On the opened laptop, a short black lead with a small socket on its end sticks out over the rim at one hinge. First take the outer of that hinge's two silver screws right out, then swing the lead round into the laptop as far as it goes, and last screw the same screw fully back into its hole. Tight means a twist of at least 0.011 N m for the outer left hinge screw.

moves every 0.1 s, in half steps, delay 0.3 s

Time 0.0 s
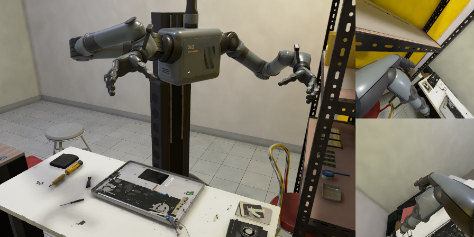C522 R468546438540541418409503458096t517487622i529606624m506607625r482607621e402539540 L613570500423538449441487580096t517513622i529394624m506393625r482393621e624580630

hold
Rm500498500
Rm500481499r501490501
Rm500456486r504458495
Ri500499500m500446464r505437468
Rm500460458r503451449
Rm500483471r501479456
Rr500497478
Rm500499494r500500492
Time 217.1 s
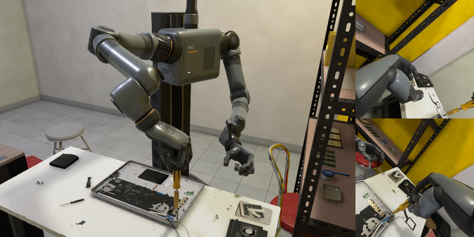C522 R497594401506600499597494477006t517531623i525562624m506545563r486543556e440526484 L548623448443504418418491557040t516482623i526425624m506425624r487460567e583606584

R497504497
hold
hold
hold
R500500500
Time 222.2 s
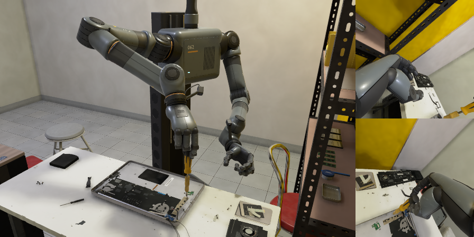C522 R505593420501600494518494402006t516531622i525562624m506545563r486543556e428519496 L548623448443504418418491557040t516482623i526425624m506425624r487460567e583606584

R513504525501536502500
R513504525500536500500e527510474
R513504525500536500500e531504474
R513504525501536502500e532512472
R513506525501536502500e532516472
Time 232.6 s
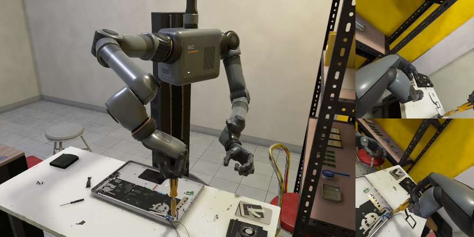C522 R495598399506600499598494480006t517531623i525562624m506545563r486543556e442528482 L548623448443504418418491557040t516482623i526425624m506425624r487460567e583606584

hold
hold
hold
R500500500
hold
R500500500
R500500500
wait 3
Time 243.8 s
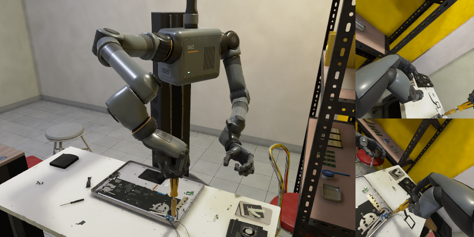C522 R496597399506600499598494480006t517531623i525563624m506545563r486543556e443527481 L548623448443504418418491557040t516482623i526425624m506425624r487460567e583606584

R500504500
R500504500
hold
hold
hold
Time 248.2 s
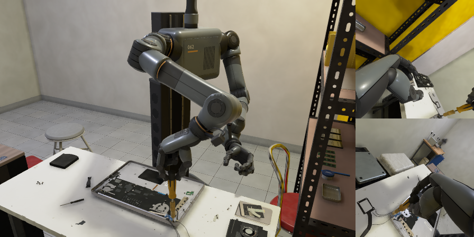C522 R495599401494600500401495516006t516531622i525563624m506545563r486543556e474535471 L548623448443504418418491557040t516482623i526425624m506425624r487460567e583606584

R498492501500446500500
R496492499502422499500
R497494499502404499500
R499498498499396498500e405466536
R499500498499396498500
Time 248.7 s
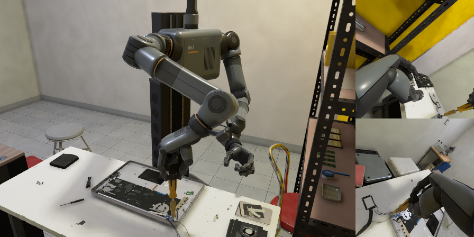C522 R495598401494600499400494495006t517531623i525562624m506545563r486543556e468531472 L548623448443504418418491557040t516482623i526425624m506425624r487460567e583606584

R499498496501396497500
R499500496501396497500
R501498496501396497500
R501498496501398497500
R501498496499410496500
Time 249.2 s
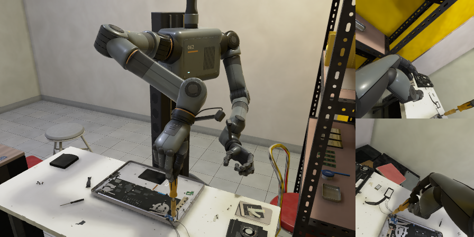C522 R494598400497600495446494416006t517531623i525562624m506545563r486543556e444524482 L548623448443504418418491557040t516482623i526425624m506425624r487460567e583606584

R500498494499424496500
R498498494499432498500
R498496494499440498500
R499498496500446500500
R501498497500446500500
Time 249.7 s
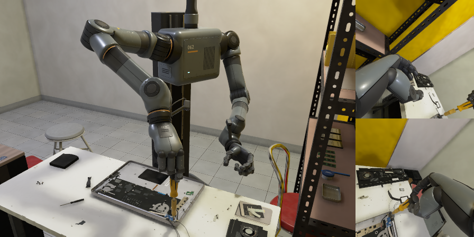C522 R494598399501600495531495405006t517531623i525562624m506545563r486543556e432521491 L548623448443504418418491557040t516482623i526425624m506425624r487460567e583606584

R504498499500444500500
R504500501500442500500e527508475
R505500502503440501500
R505498502502440499500
R505500502501446497500
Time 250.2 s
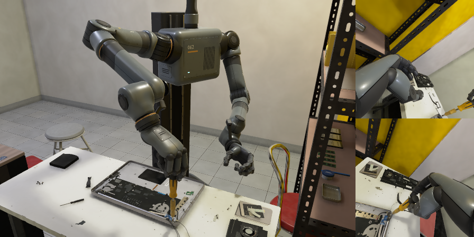C522 R494597398504600496576494435006t517531623i525562624m506545563r486543556e435522488 L548623448443504418418491557040t516482623i526425624m506425624r487460567e583606584

R503498503499460498500
hold
R499498503501496502500
hold
R502500499500500500500
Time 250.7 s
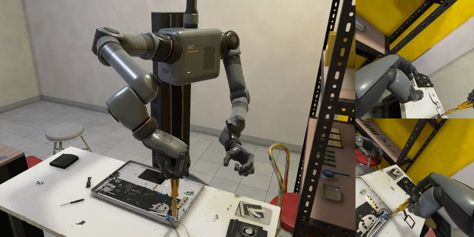C522 R496597398506600499597494476006t517531623i525562624m506545563r486543556e444527481 L548623448443504418418491557040t516482623i526425624m506425624r487460567e583606584

hold
R500500500
hold
hold
R498500501
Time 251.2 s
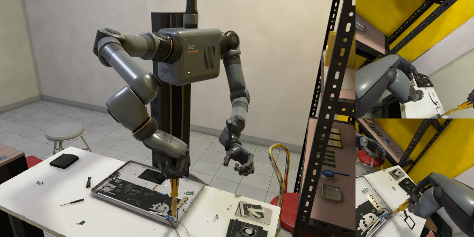C522 R496597398506600499598494481006t517531623i525562624m506545563r486543556e444527481 L548623448443504418418491557040t516482623i526425624m506425624r487460567e583606584

R498502501
R501504502
R501504502
hold
R500500500
hold
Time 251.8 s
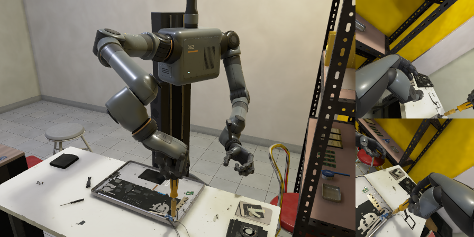C522 R496598399506600499598494481006t517531623i525562624m506545563r486543556e444527481 L548623448443504418418491557040t516482623i526425624m506425624r487460567e583606584

hold
R500500500
R500502500
R500504500t503515495
R500504500
R500504500
hold
R499504503
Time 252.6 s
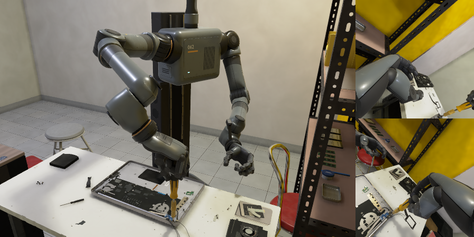C522 R496599398506600499598494481006t517531623i525562624m506545563r486543556e444528481 L548623448443504418418491557040t516482623i526425624m506425624r487460567e583606584

hold
R500504500
hold
R500504500500502500500
R497504499500514500500
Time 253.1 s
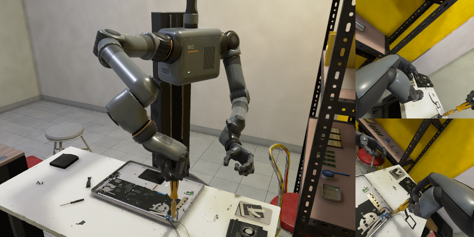C522 R496599399506600499598494481006t517531622i525562624m506545563r486543556e444528481 L548623448443504418418491557040t516482623i526425624m506425624r487460567e583606584

R496504499501530502500
R496504499501542502500
R495504498500550500500
R495504498498552501500
R496504499498550501500e480474522
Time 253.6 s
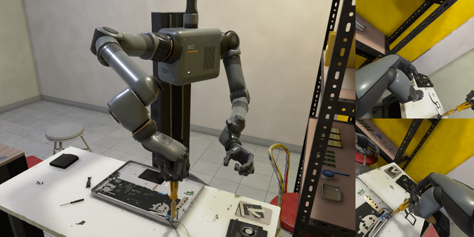C522 R495599398505600499594495466006t517531622i525562624m506545563r486543556e442526482 L548623448443504418418491557040t516482623i526425624m506425624r487460567e583606584

R497504503500550500500
R499504503500550500500
R499504503500550500500
R499504504500552500500
R499504504500556500500
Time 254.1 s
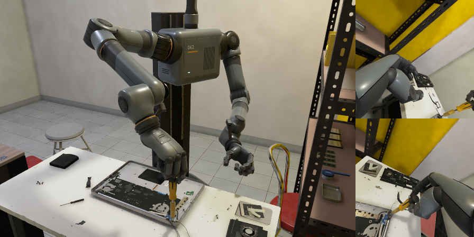C522 R494599398504600496568495427006t517531622i525562624m506545563r486543556e436520488 L548623448443504418418491557040t516482623i526425624m506425624r487460567e583606584

R499506504500566500500
R499506504498578501500
R499504504498588501500
R499504504499596503500
R499504504501600502500e560508455
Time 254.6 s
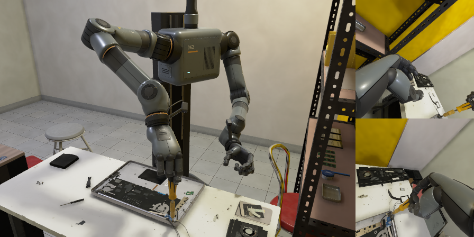C522 R493599398501600495519495402006t517531622i525562624m506545563r486543556e433521490 L548623448443504418418491557040t516482623i526425624m506425624r487460567e583606584

R501504504501600502500
R502504506499600503500
R502504506499602504500
R502504506501602504500e597522461
R504504505501600502500
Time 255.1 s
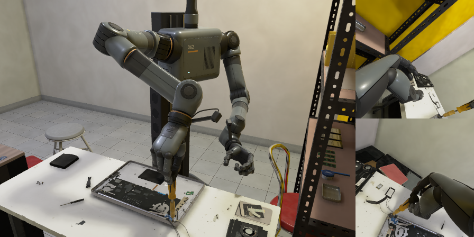C522 R493599400498600495442495419006t517531622i525562624m506545563r486543556e445523481 L548623448443504418418491557040t516482623i526425624m506425624r487460567e583606584

R506504504501588502500
R503504503501570504500
R501504504501542502500
R501504502501518502500
hold
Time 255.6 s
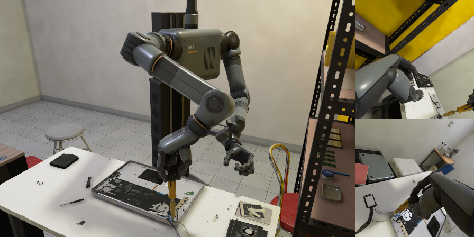C522 R495599401495600500400495502006t517531622i525562624m506545563r486543556e468530472 L548623448443504418418491557040t516482623i526425624m506425624r487460567e583606584

R500504500500500500500
hold
hold
hold
hold
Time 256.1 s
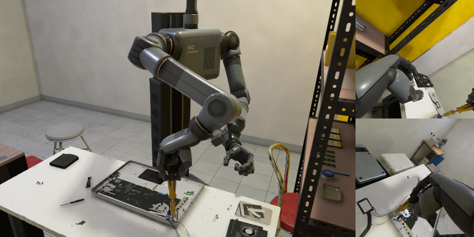C522 R495599402494600500401494515006t517531622i525562624m506545563r486543556e474532471 L548623448443504418418491557040t516482623i526425624m506425624r487460567e583606584

R500498500
R498492501500496500500
R497490499500474500500
R497492499502448499500e452472509
R497494499502422499500e429466517
R497494497500404500500
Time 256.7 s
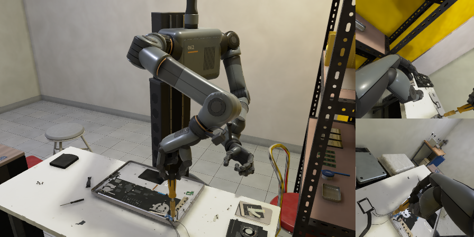C522 R495598401494600500401494511006t517531622i525562624m506545563r486543556e474532471 L548623448443504418418491557040t516482623i526425624m506425624r487460567e583606584

R497498497499398498500
R498500494501396497500
R498498494501394497500
R501498496501396497500
R501498496499396498500
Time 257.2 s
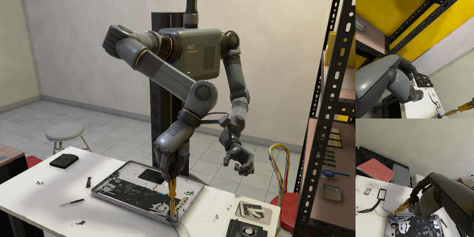C522 R494597400495600496424494436006t517531622i525562624m506545563r486543556e454525477 L548623448443504418418491557040t516482623i526425624m506425624r487460567e583606584

R501498496499398498500
R501498496501412496500
R501498496501426496500
R500498494499434498500
R502498493499440498500e508490497
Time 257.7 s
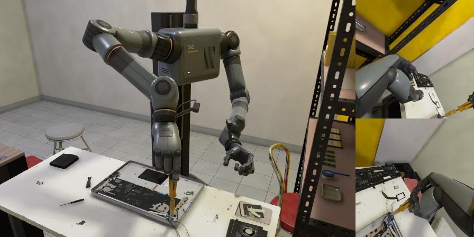C522 R494597399499600495502495400006t517531622i525562624m506545563r486543556e435521489 L548623448443504418418491557040t516482623i526425624m506425624r487460567e583606584

R501496496500446500500
R501496497500448500500t504514496i499484494
R502500499500446500500
R504500501500442500500
R505500502501438502500
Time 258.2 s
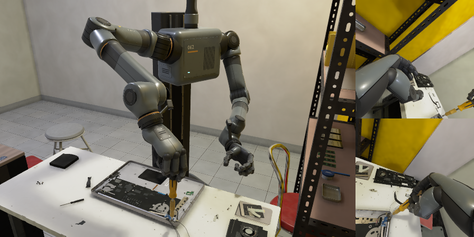C522 R494597397504600496563495423006t517531622i525562624m506545563r486543556e434519490 L548623448443504418418491557040t516482623i526425624m506425624r487460567e583606584

R506500504502438499500
R506498504501446497500
R505498502500460500500
R503498501500478500500
hold
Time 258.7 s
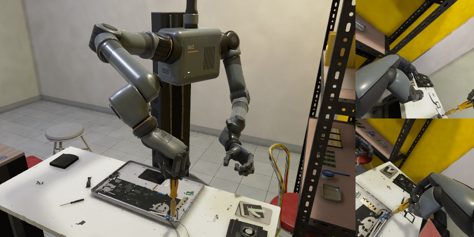C522 R496597398506600498594494467006t517530623i525562624m506545563r486543556e441524484 L548623448443504418418491557040t516482623i526425624m506425624r487460567e583606584

hold
R498500501
hold
hold
hold
R499498503
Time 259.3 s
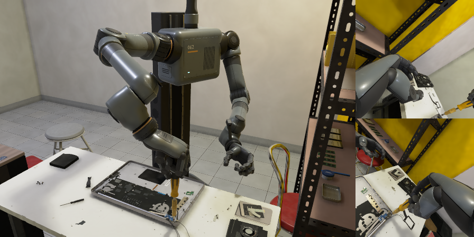C522 R496597398506600499598494481006t517530623i525562624m506545563r486543556e445527481 L548623448443504418418491557040t516482623i526425624m506425624r487460567e583606584

R498500505
hold
R499502503
R499504503
R501504502
R500502500
